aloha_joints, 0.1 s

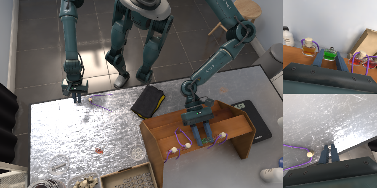R joints 63 -7 -102 27 -104 46 9, 601 3 17, 29 10 -95, 55 -83 7, 9. L joints 26 67 -51 89 -16 -63 108, 521 589 203, 64 72 -26, 75 -66 1, 37. Torso joints 469. Camera 817 407 883, -43 -16 -89, -51 85 10
[0.452, 1.167, -0.894, 1.555, -0.273, -1.104, 1.891, 0.33, 1.102, -0.131, -1.776, 0.470, -1.811, 0.806, 0.162, 0.08, 0.469]

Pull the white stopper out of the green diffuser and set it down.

[0.452, 1.167, -0.894, 1.555, -0.273, -1.103, 1.891, 0.25, 1.102, -0.131, -1.776, 0.469, -1.811, 0.806, 0.162, 0.00, 0.469]
